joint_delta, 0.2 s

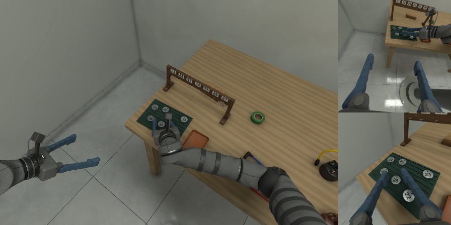R joints 48 11 -79 95 19 -84 -83, 611 88 43, 82 20 -53, 24 -97 0, 40. L joints 34 106 -65 131 127 -13 137, 415 349 155, 59 -52 -62, -63 -77 5, 124. Camera 132 42 829, 56 1 -83, 3 -100 0

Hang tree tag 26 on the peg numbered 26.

R492491500485489494513500
